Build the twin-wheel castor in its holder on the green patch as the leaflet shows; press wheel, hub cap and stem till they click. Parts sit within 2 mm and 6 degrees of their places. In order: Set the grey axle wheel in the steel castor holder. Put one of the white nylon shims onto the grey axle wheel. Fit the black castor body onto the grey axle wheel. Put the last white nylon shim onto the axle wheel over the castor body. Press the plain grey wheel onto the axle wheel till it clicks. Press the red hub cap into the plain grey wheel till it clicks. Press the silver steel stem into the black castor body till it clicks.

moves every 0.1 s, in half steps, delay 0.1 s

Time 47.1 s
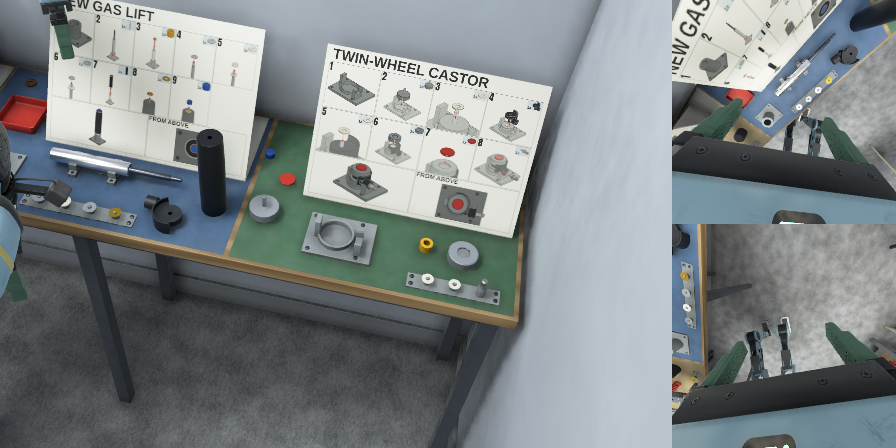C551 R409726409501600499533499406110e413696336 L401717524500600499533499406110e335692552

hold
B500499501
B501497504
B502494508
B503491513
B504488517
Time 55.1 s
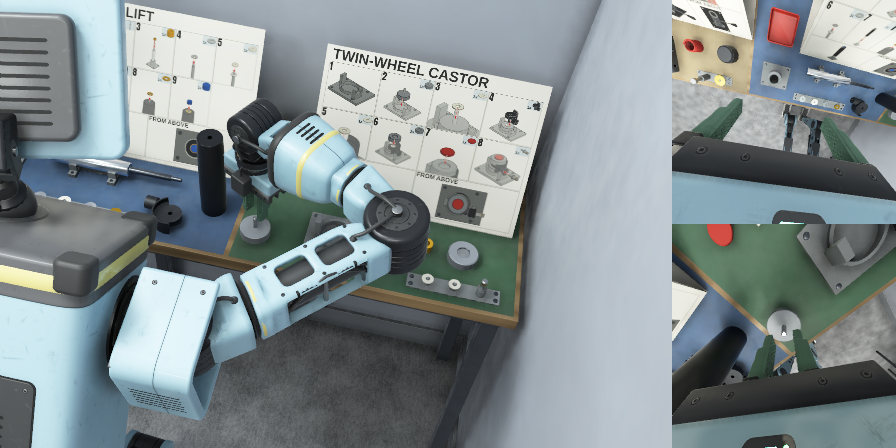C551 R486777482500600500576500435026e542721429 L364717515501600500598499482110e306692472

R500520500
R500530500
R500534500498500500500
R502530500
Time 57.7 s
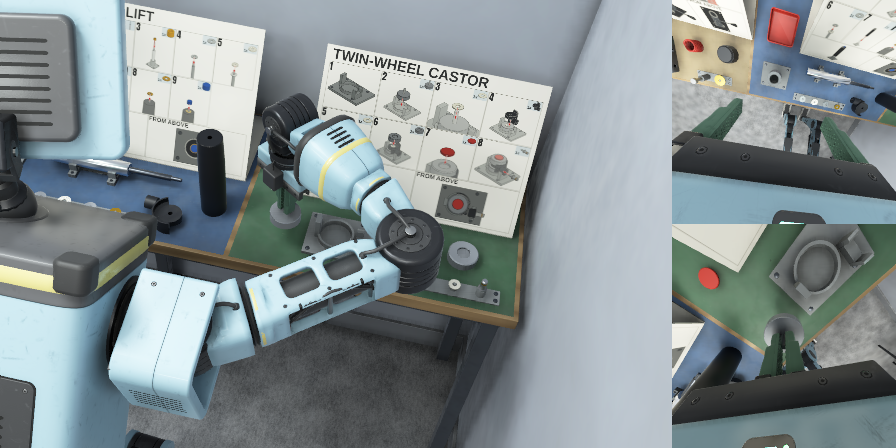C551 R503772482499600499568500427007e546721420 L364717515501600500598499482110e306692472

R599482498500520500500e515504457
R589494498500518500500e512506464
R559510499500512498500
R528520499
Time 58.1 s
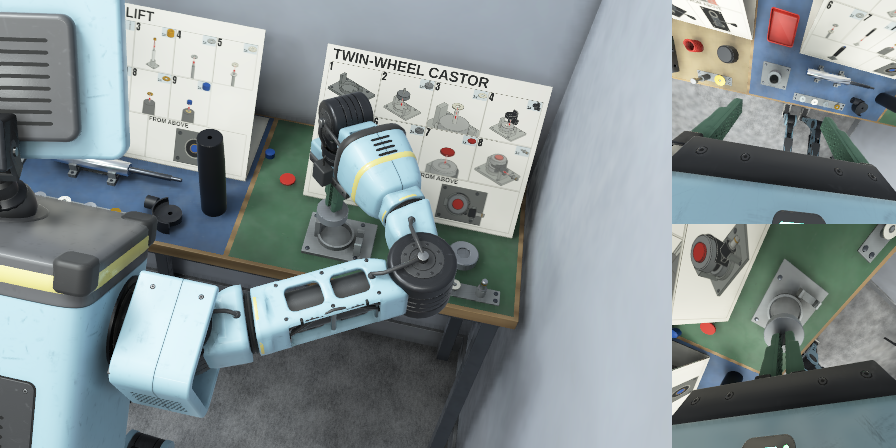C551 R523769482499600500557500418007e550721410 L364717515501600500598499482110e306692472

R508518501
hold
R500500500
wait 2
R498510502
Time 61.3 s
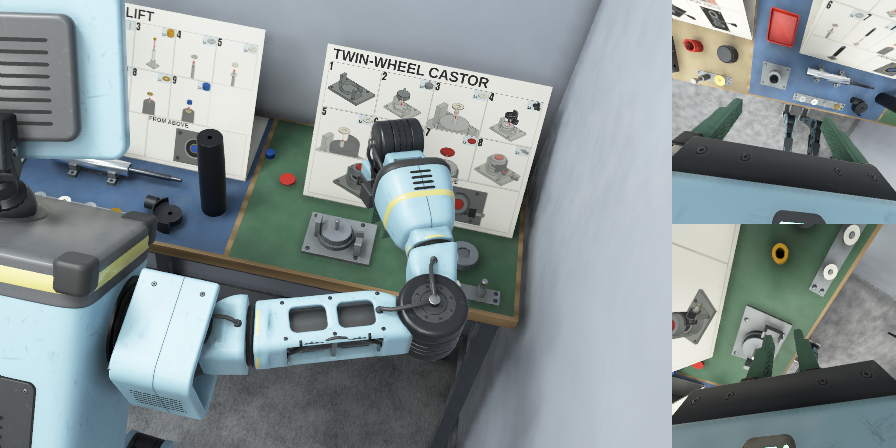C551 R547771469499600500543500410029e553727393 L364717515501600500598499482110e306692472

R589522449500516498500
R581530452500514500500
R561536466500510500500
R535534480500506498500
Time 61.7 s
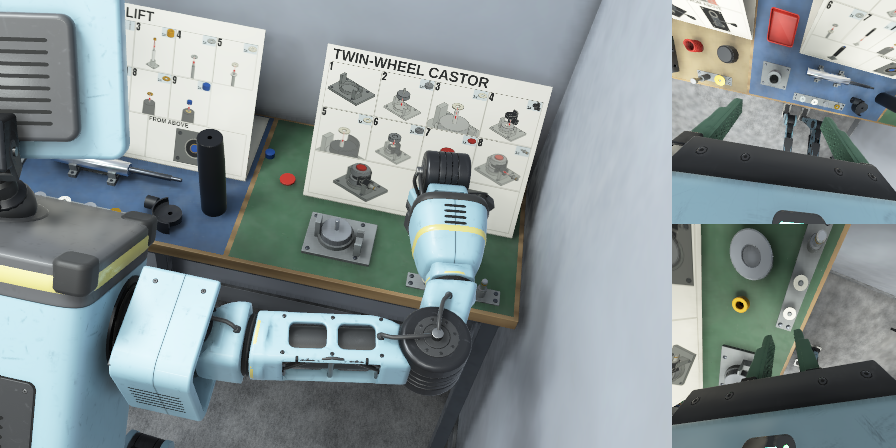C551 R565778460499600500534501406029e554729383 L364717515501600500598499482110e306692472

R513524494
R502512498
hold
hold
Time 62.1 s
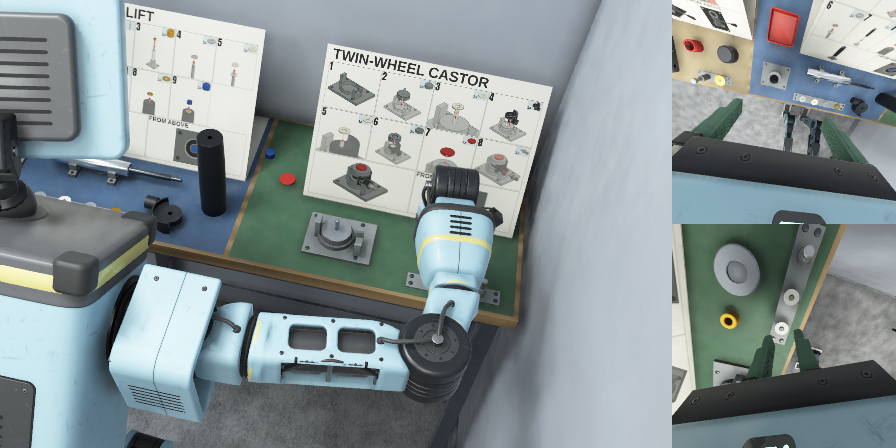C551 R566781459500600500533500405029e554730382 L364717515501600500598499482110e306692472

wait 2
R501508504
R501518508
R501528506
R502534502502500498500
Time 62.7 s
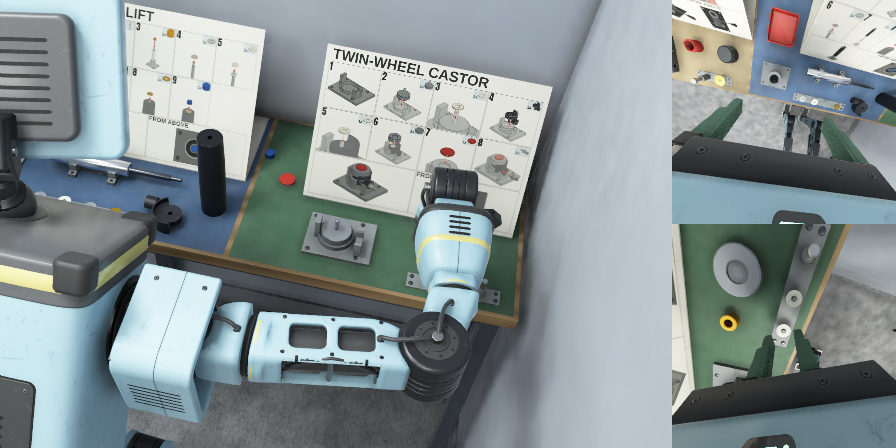C551 R566784460500600500533500406029e554730383 L364717515501600500598499482110e306692472

R502528500
R500518500
R500510500
hold
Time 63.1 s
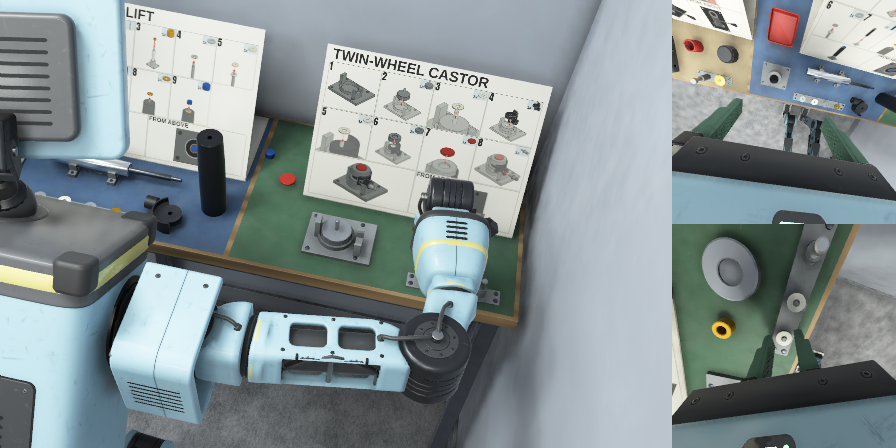C551 R567789460501600501533501405029e554731383 L364717515501600500598499482110e306692472

hold
R500498498500500500490
hold
R500500500
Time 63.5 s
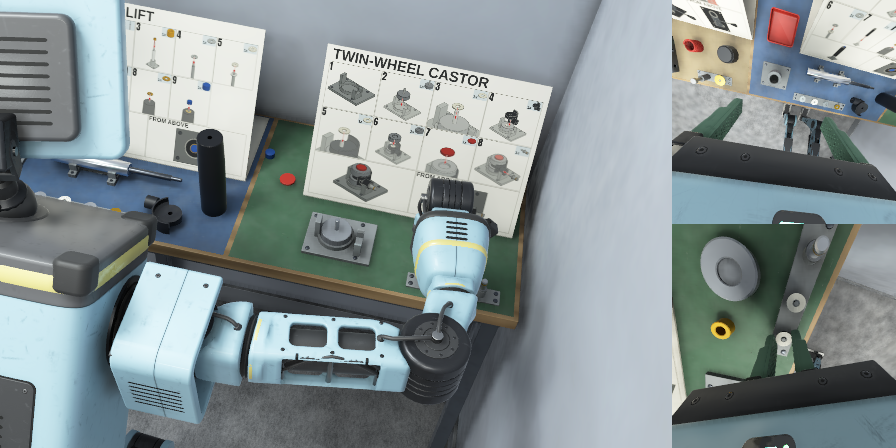C551 R567789460501600501533501405020e554731383 L364717515501600500598499482110e306692472

hold
R500500500
R500494500
R500490500
R500502500
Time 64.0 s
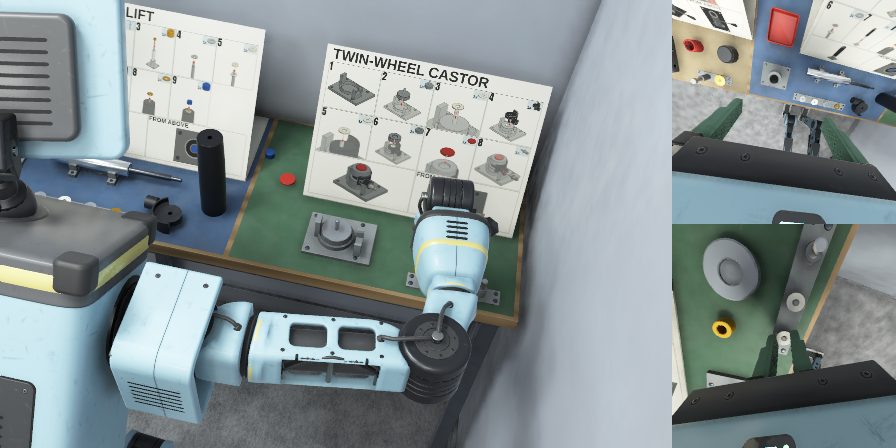C551 R567788460501600501533501405019e554731383 L364717515501600500598499482110e306692472

hold
hold
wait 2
R493490505
R480480511
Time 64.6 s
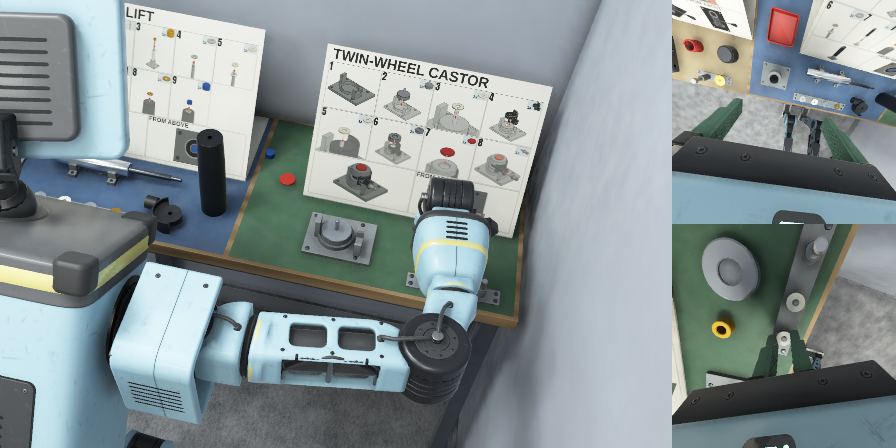C551 R566788460501600501533501405019e554731383 L364717515501600500598499482110e306692472

R456472526
R433470537500500498500
R416472546
R411474549500500498500
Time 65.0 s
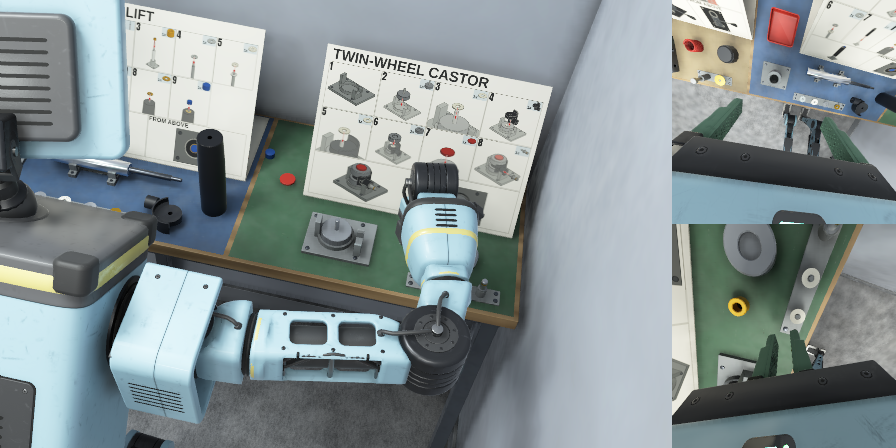C551 R557783465502600501533501406019e554730387 L364717515501600500598499482110e306692472

R409474549
R409474551500500498500e493486566
R413478549e489484569
R422484543e488486561
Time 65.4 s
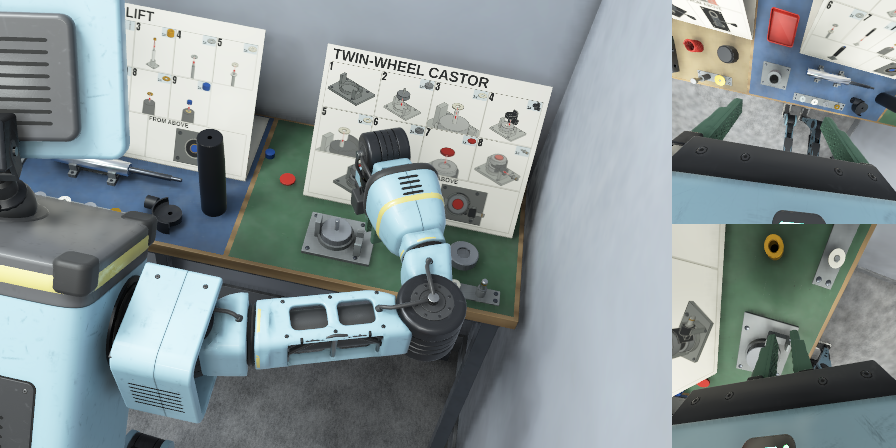C551 R535777477504600501533499406019e552727403 L364717515501600500598499482110e306692472

R442498532500500500500
R467506520
R485508507
hold
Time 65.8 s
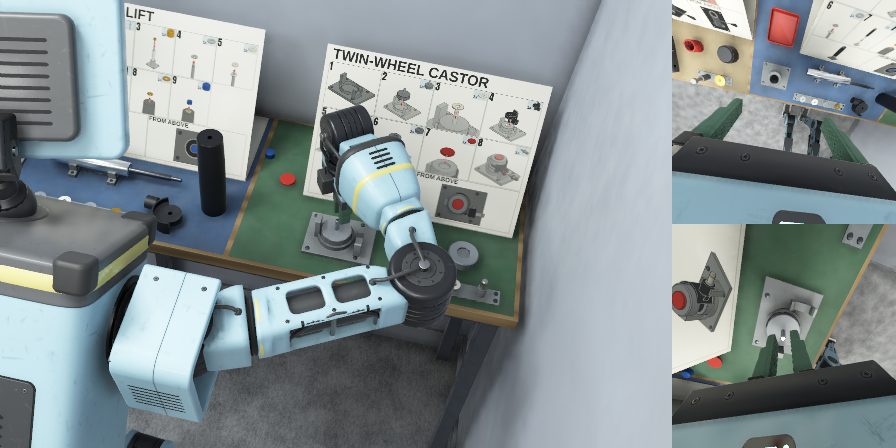C551 R524776483504600500533499406019e550726410 L364717515501600500598499482110e306692472

hold
hold
hold
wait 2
R511502494500504500510
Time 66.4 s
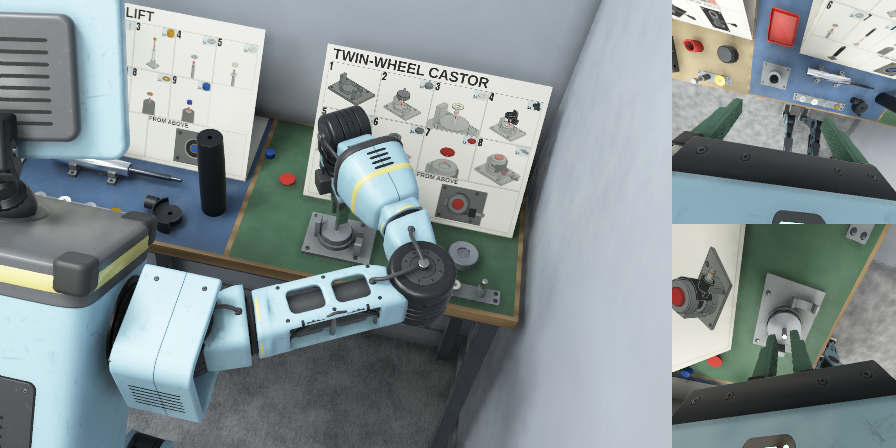C551 R524776483504600501533499406019e550726410 L364717515501600500598499482110e306692472

R526504486500510500500
R548506474500516500500
R567506463500524502500
R581508452500530502500
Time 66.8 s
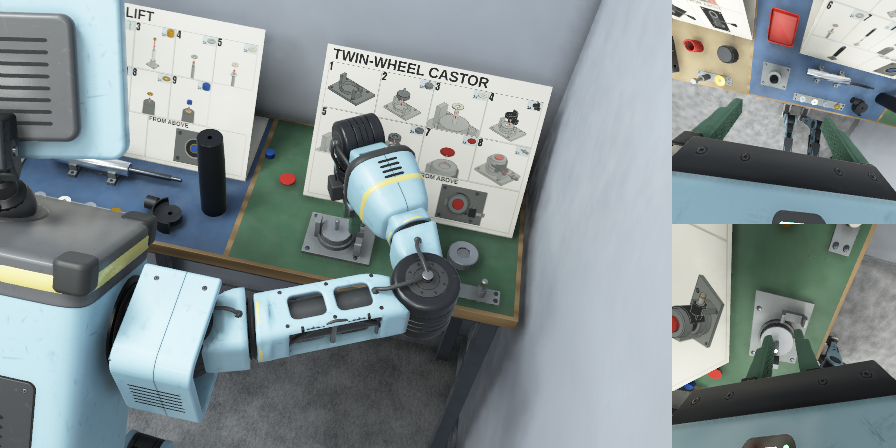C551 R534777477504600500521500402029e552728402 L364717515501600500598499482110e306692472

R587510449500532502500
R591512447500532502500
R591512447500532502500
R585510452500530502500
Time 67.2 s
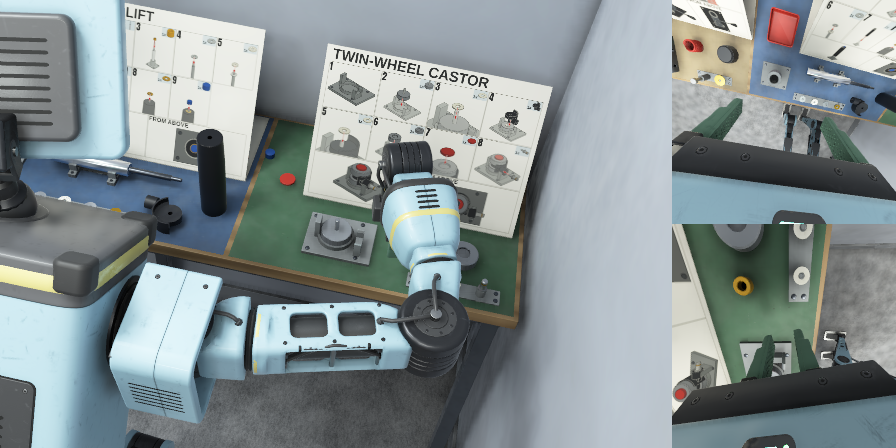C551 R554780466502600500496500400029e554730389 L364717515501600500598499482110e306692472

R574508457500526502500
R552506469500518502500
R532504483500512500500
R515502491
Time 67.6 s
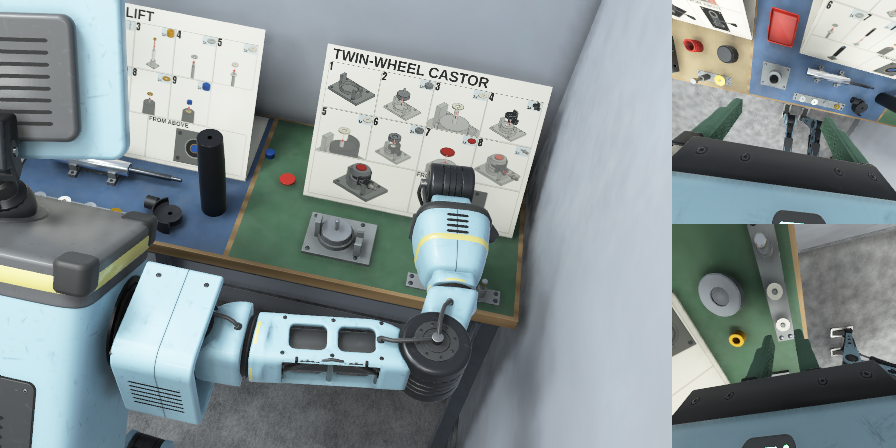C551 R566781459500600500482500402029e554730383 L364717515501600500598499482110e306692472

R504500497
hold
hold
hold
R500510502
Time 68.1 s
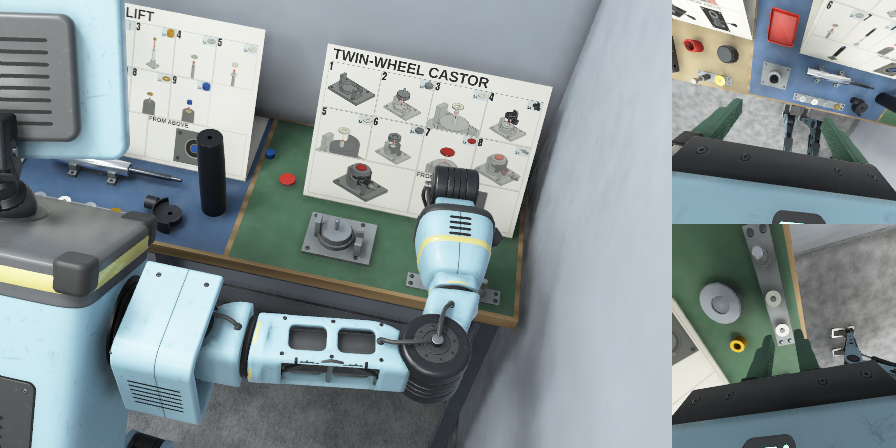C551 R566781459500600500481500402029e554730382 L364717515501600500598499482110e306692472

R500520502
R500530502
R500534502
R500528502
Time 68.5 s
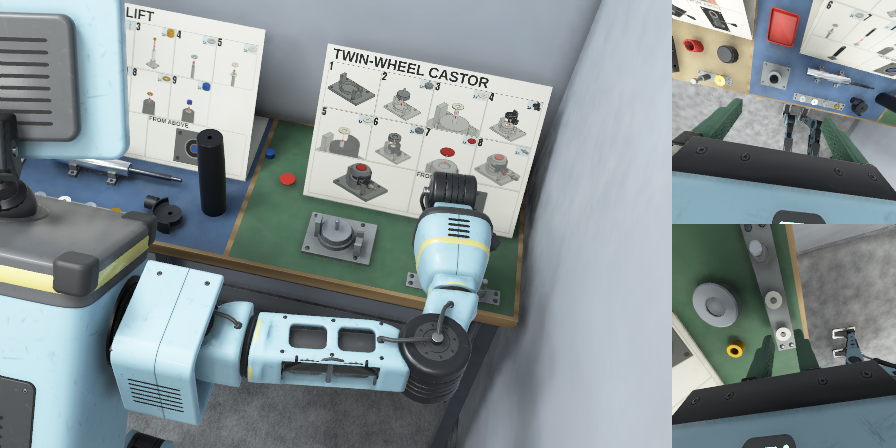C551 R566787459500600500481500402029e554731383 L364717515501600500598499482110e306692472

R500518502
hold
R500502500
R500500500500500500490
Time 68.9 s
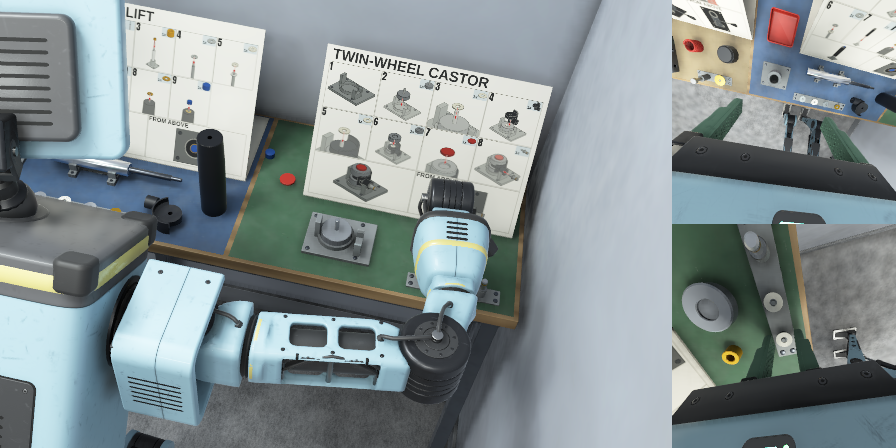C551 R566790460500600500481500402029e554731383 L364717515501600500598499482110e306692472

hold
hold
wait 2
R500494500
R500488500
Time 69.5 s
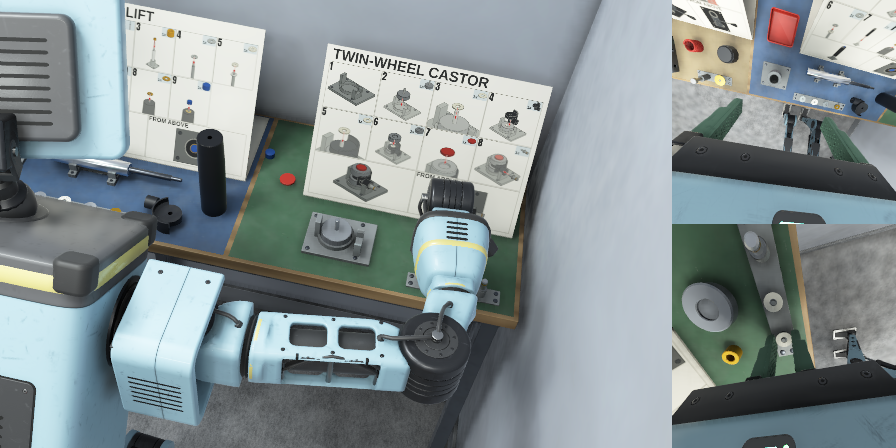C551 R566790460500600500481500402021e554731383 L364717515501600500598499482110e306692472

R500486500
R500488500
R500492500
hold
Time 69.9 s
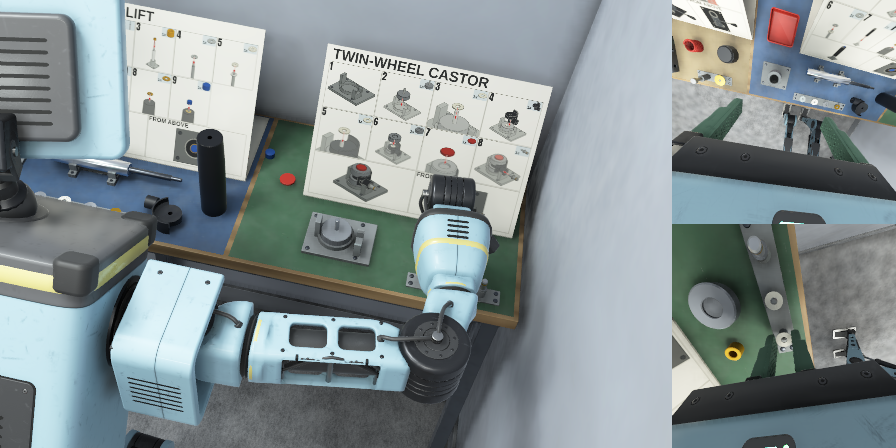C551 R566787460500600500481500402021e554731383 L364717515501600500598499482110e306692472

hold
hold
hold
R490490504
R480480511
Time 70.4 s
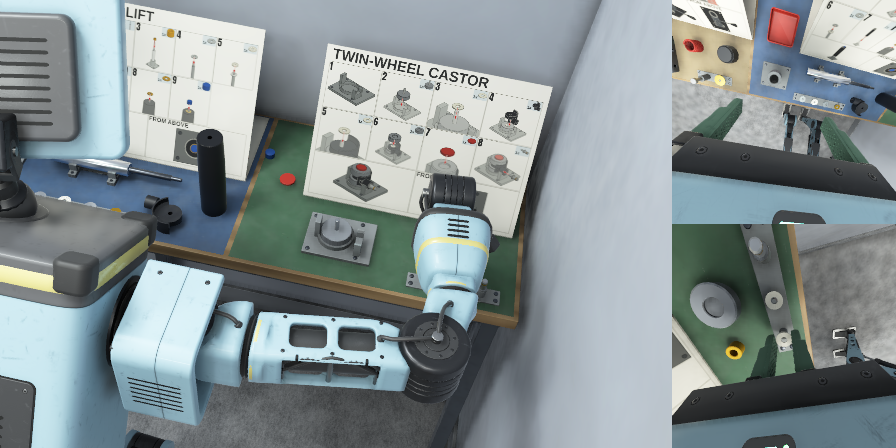C551 R566786460500600500481500402021e554731383 L364717515501600500598499482110e306692472

R456476526
R431474540
R415474548500500498500e501488544
R411476549e499484553
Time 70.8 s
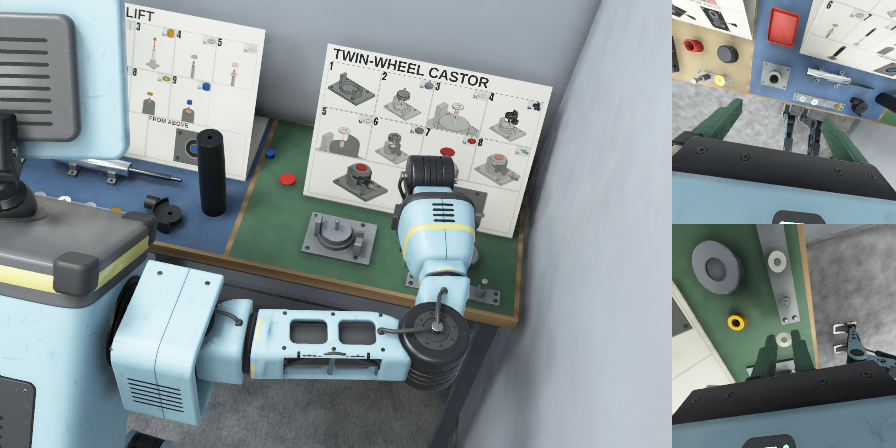C551 R552780467501600500481500402021e554730390 L364717515501600500598499482110e306692472

R409478549e497484557
R409480549
R413482549
R420488543500500500500
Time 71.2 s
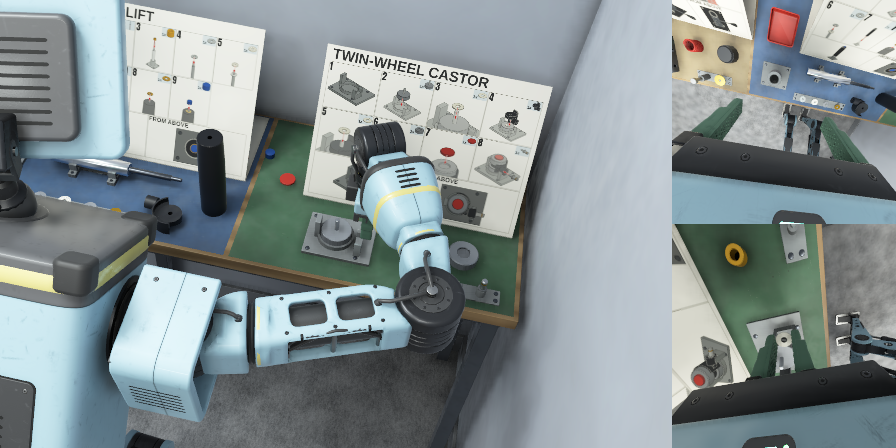C551 R533776478502600500481500402021e552727403 L364717515501600500598499482110e306692472

R442500532
R469508519500500500500
R487508508
hold
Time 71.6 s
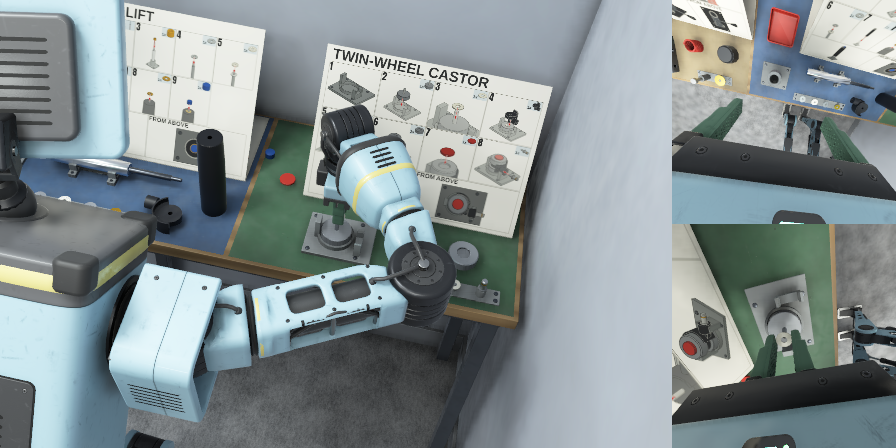C551 R524776482502600499481500402021e550726410 L364717515501600500598499482110e306692472

hold
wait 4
R500506500
R502510498500500498500
R502514498
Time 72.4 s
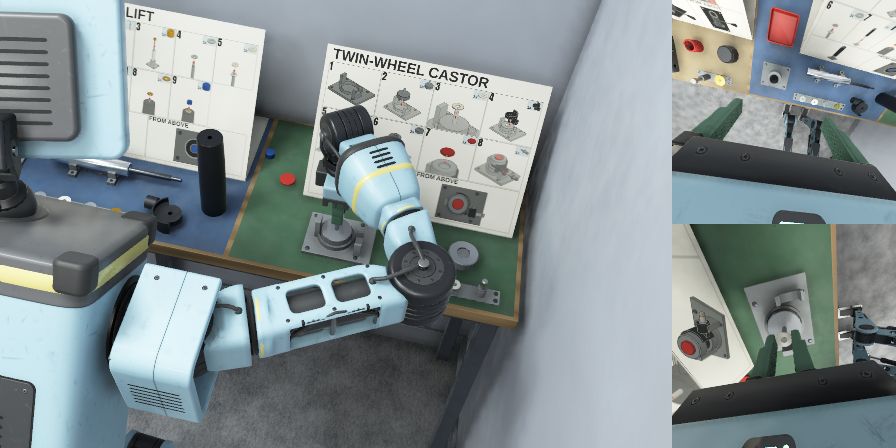C551 R524777482502600500481500402021e550727410 L364717515501600500598499482110e306692472

R500516500
R500522500
R500528500
R500528500
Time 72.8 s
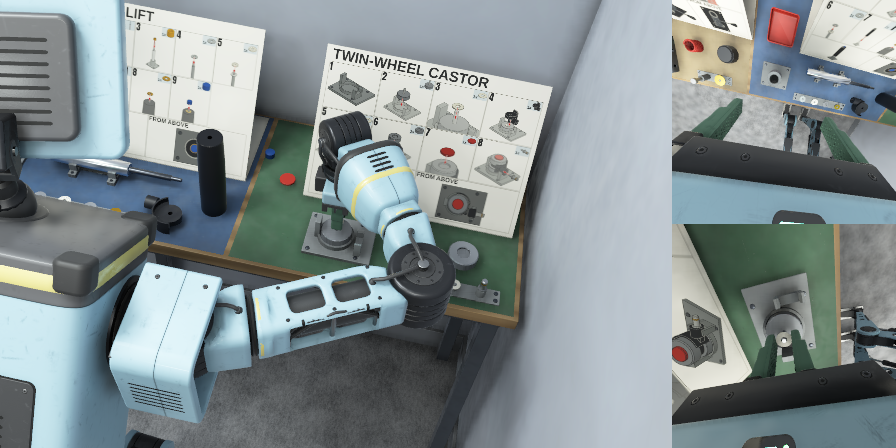C551 R524781482503600499481500402021e550728410 L364717515501600500598499482110e306692472

R500524500
R500514500
hold
hold
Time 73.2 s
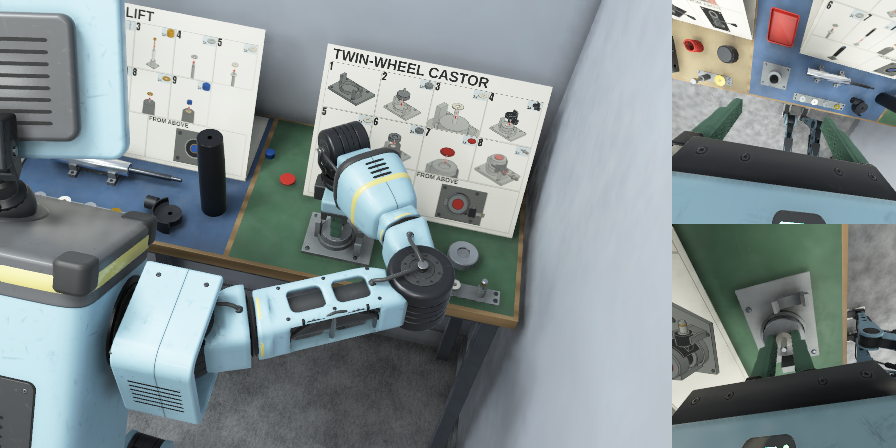C551 R524785482503600499481500402021e550729410 L364717515501600500598499482110e306692472

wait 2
R500500500498500500508
hold
R500502500500500500500
hold
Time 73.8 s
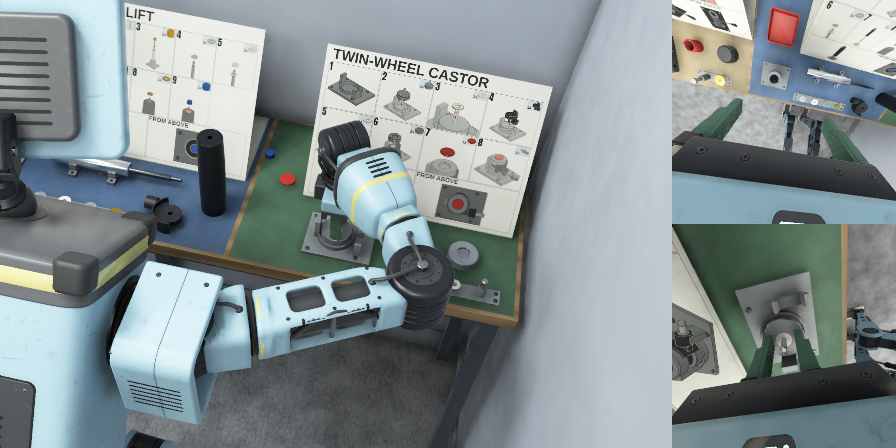C551 R524785482503600499481499402029e550729411 L364717515501600500598499482110e306692472

R500494500
R500480500
R498462498
R491448497500500498500e500478500
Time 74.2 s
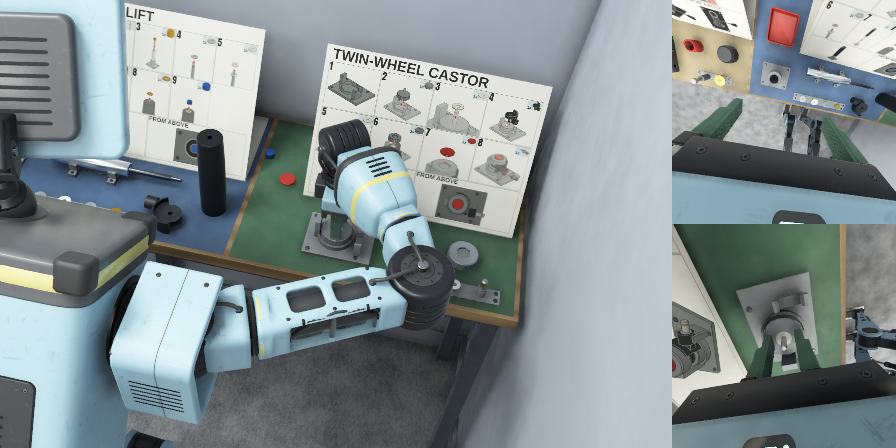C551 R524783482503600499481499402029e550728410 L364717515501600500598499482110e306692472

R471448486499500494540
R442464469498500490540
R420482458498500486539
R412496456495498485500
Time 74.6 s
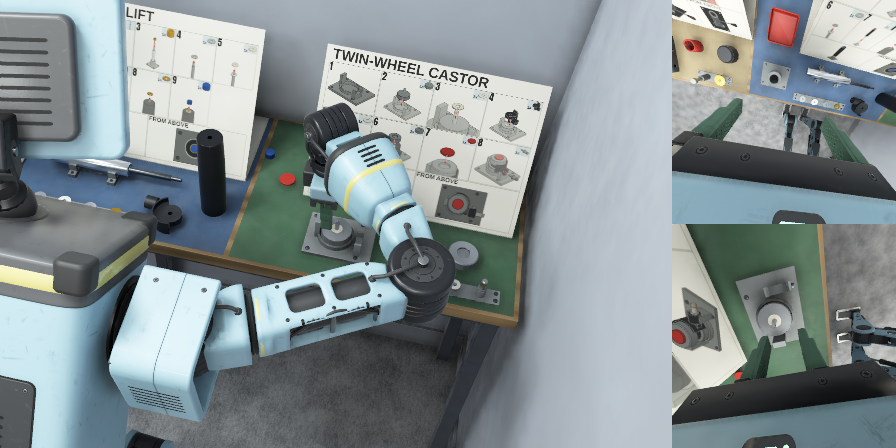C551 R515773477508600498481500402054e550725412 L364717515501600500598499482110e306692472

R406502459495498485500
R405502465495500485500e472484565
R402502473495500485500e457478584
R400502482497498482500e443478598
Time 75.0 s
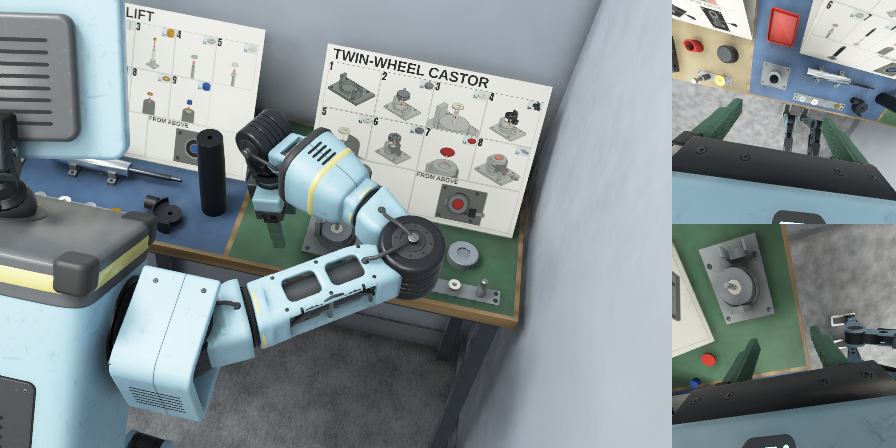C551 R495773469521598496482500402071e543721426 L364717515501600500598499482110e306692472

R400504496497498480500e420460606
R401502512495500481500e402438605
R403502528497500480500e388442597
R407502538497498482500e376452585
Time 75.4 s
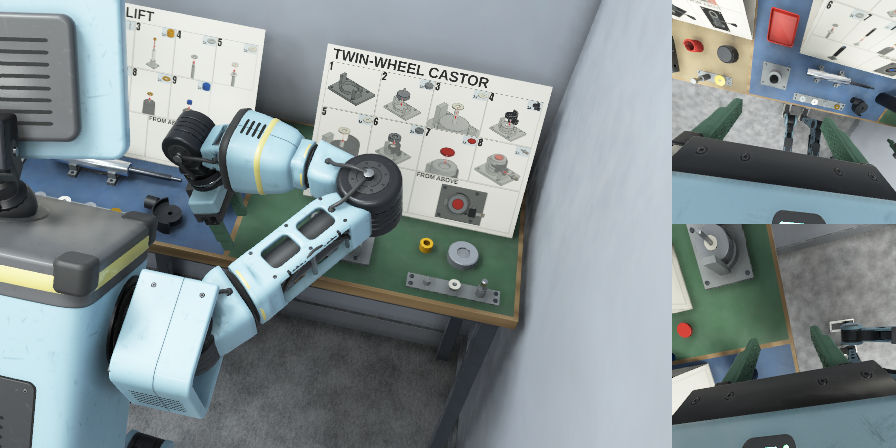C551 R474774469536593493482500402071e522711449 L364717515500600500598499482110e306692472

R410502547497498482500e374468573
R414500555497498482500e374476559
R420508556497498482500e374484547
R429518552497498484500e384496535
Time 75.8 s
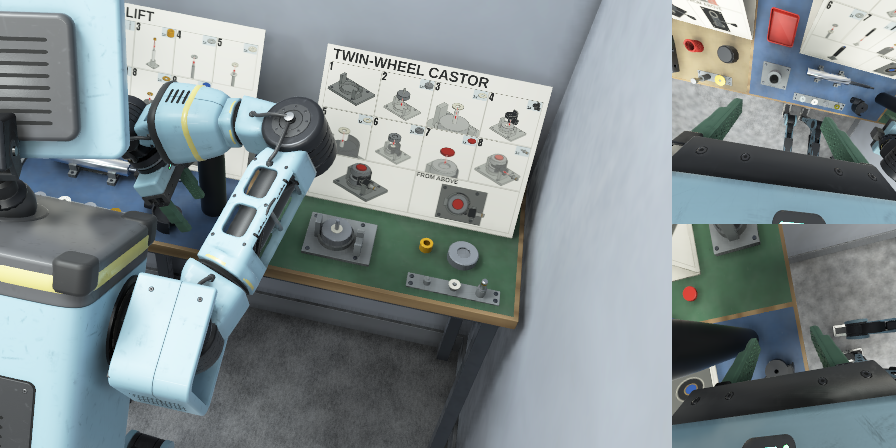C551 R454775480549587491483500401071e494705463 L364717515500600500598499482110e306692472

R448526541500498490500e408498521
R473530521501500496500e445502511
R493522507e481506505
R500512502500498500500e494506503
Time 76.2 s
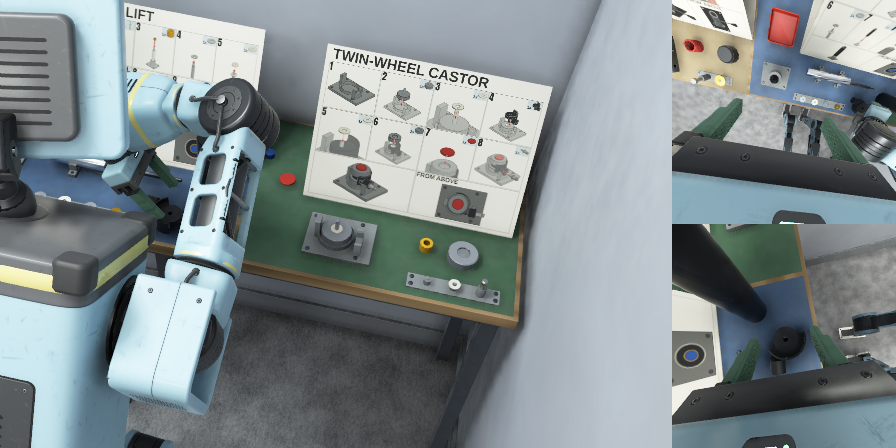C551 R445780486555583491483500401071e481705466 L364717515501600500598499482110e306692472

hold
hold
hold
hold
R500500498501506504500
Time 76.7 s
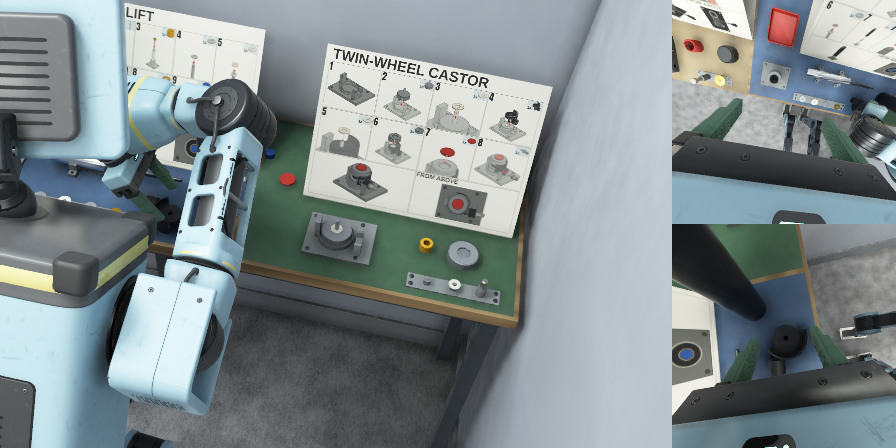C551 R445781487556583491484500401071e481706466 L364717515501600500598499482110e306692472

R502502498501512508500
R501506496504518512500
R501508496505522515500
R501510496505524515500
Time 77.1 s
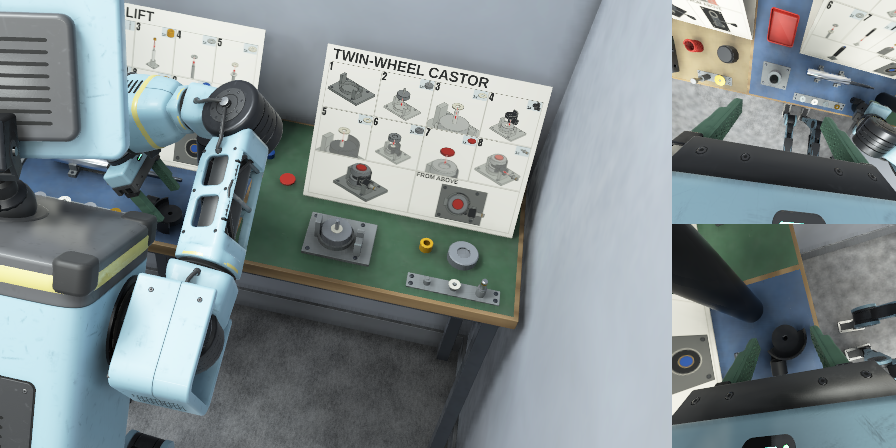C551 R445782486550586488476501403071e484706466 L364717515501600500598499482110e306692472

R501514496505524515500
R499524496504518510500
R500532498503508506500
R500530500500502502500
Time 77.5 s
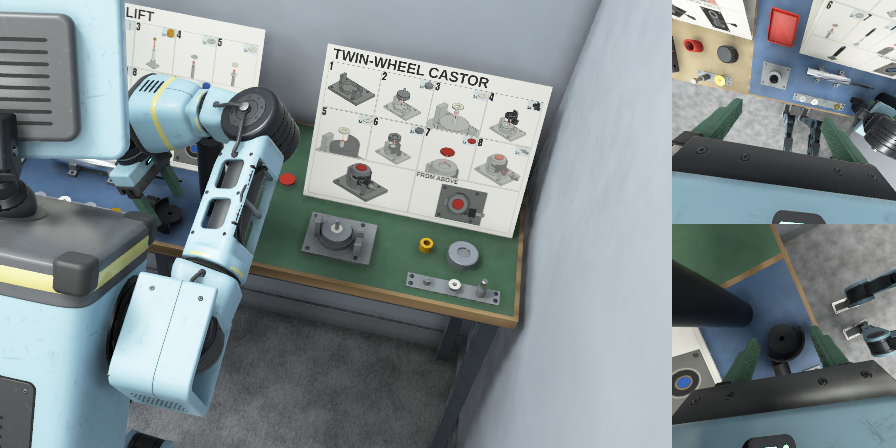C551 R445786485538591484460500408071e490710465 L364717515501600500598499482110e306692472

R500520500
R500510500
hold
R500500500
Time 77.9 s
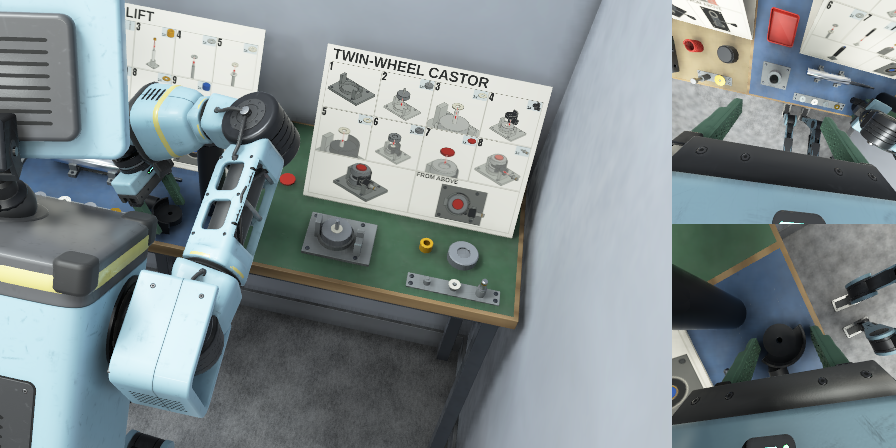C551 R445790485538591483459500409071e490711466 L364717515501600500598499482110e306692472

R500500500500500500478
hold
hold
hold
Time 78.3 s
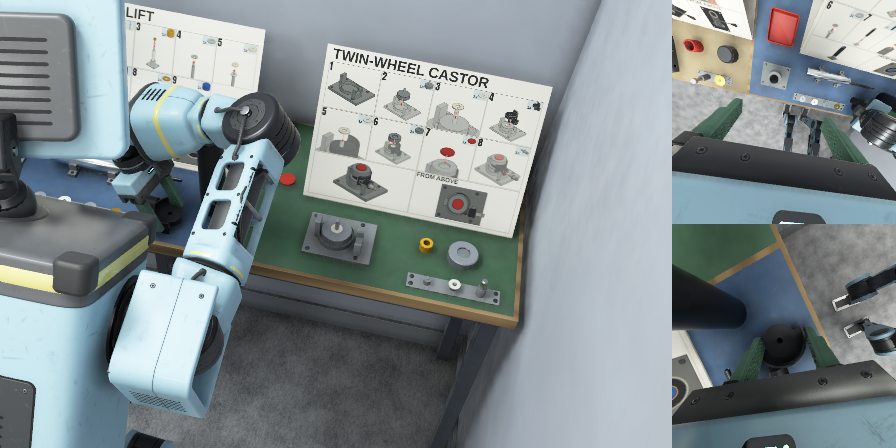C551 R445790485538591483459500409055e490711466 L364717515501600500598499482110e306692472

hold
R500500500500500500493
R500500500500500500504
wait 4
R500488500
R500474500
R500450498500502500500e504466489
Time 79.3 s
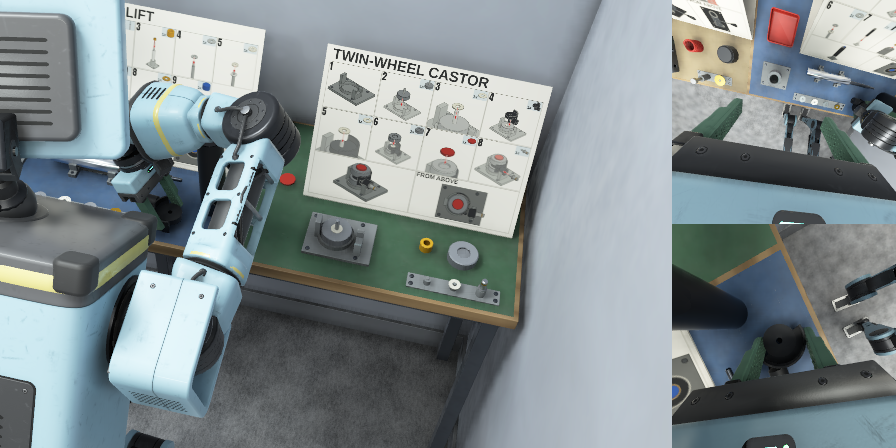C551 R445787485538591483459500409054e491710465 L364717515501600500598499482110e306692472

R503428495500506500500e508456485
R513412490500514500500e518448477
R521408482500524500500
R525424478500532500500
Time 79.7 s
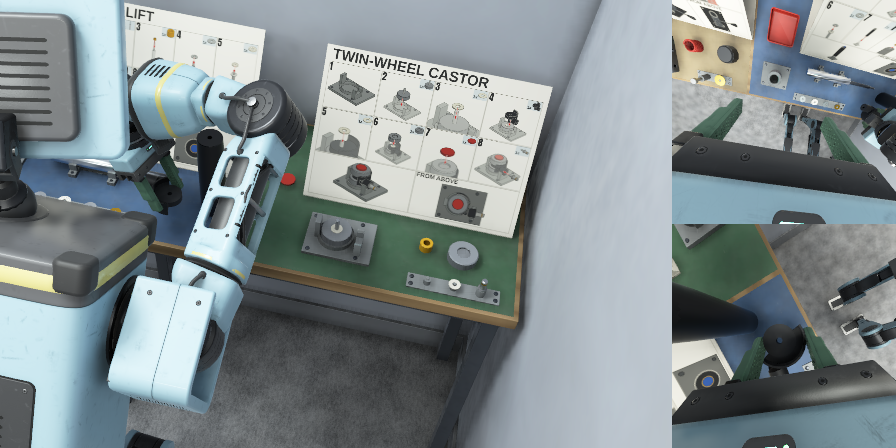C551 R448769483536591480450501413054e495699461 L364717515501600500598499482110e306692472

R528448475498536500500
R530468475498538500500
R528480475500538500500
R528490475500538500500
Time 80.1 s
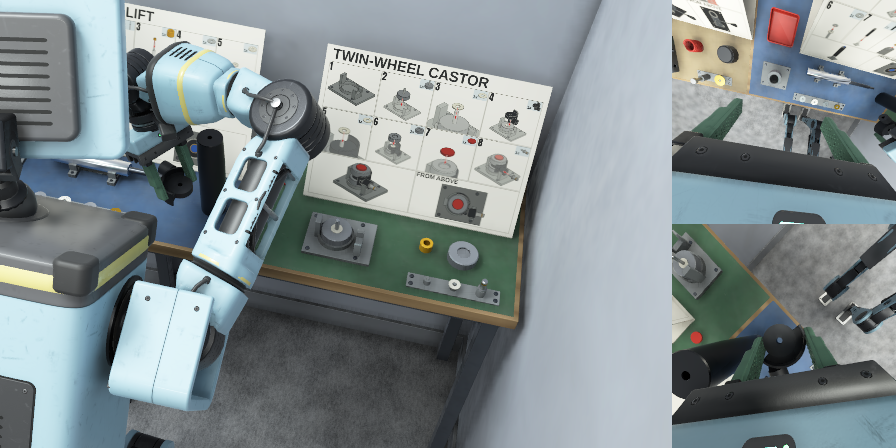C551 R454761477529591471428500431054e503695455 L364717515501600500598499482110e306692472

R528496475498538500500
R526500475498538500500
R527500477500536500500e538494473
R529500479500536500500e538492470
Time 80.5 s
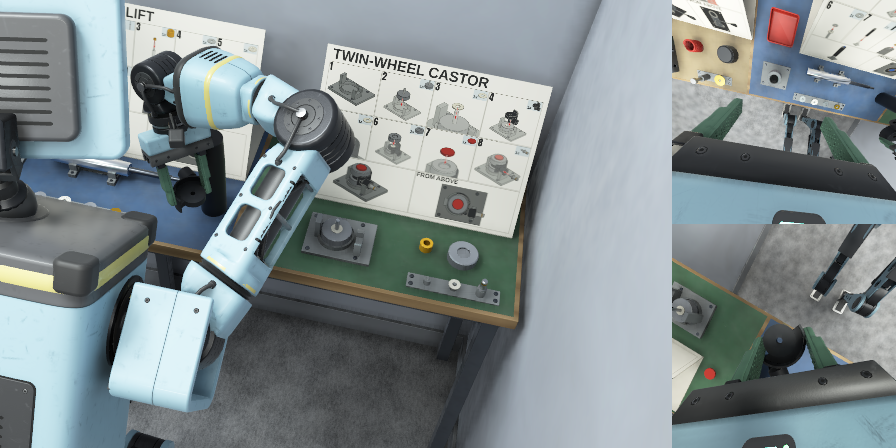C551 R460760472519591463411500454054e512695450 L364717515501600500598499482110e306692472

R529500479500538500500e540498469
R529500481500538500500e548522474
R530498483500536500500e550528474
R530500485498536500500e543514469
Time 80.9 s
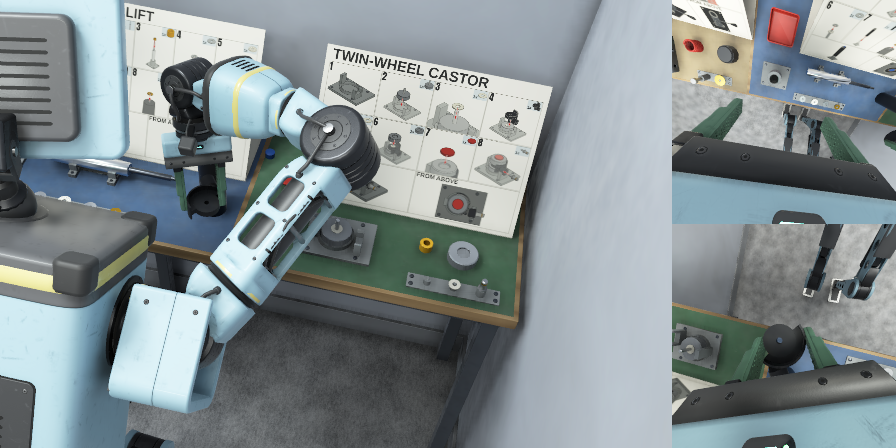C551 R465760468509591460403500478054e520696445 L364717515501600500598499482110e306692472

R530500487500538500500e539508465
R528500487500538500500e543524467
R531502489500536500500e543530467
R531500491500536500500
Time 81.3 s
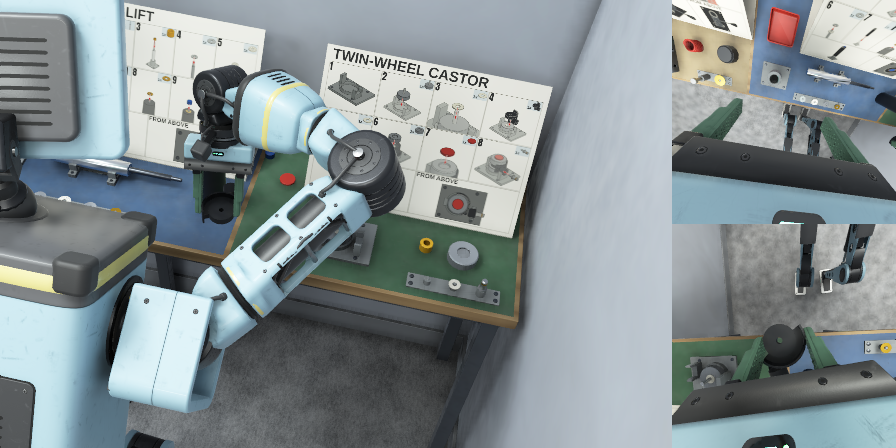C551 R473760465496591459400500510054e532702436 L364717515501600500598499482110e306692472

R529498493500536500500
R529500493498536500500e536524462
R532500495498538500500e536532462
R532502499500538498500e530520461
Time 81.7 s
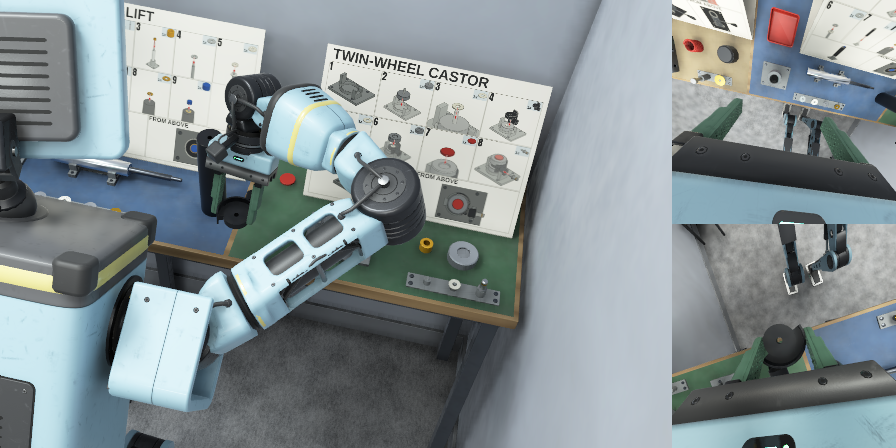C551 R480760464484591461407500537054e540707427 L364717515501600500598499482110e306692472

R533500501500536498500
R533498501500536500500
R533500503500538500500e526530461
R535502506500538500500
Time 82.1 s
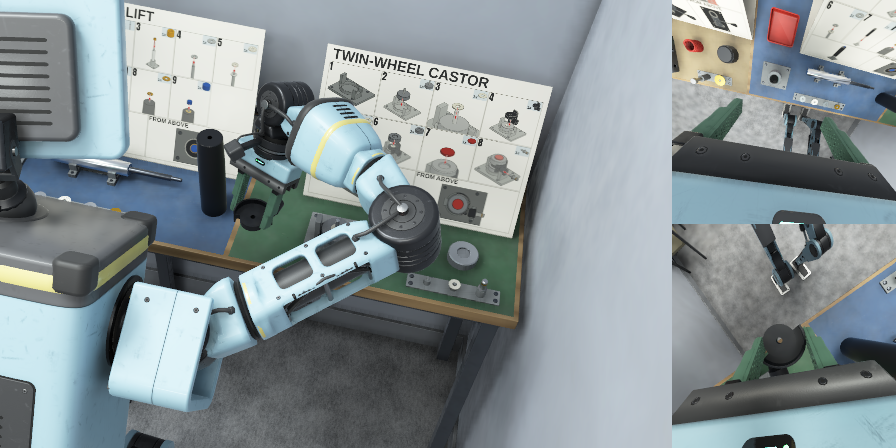C551 R487760464474591468422500562054e545711418 L364717515501600500598499482110e306692472

R536502508500536500500
R534500511500536498500
R536500512500538498500
R537500514500538500500
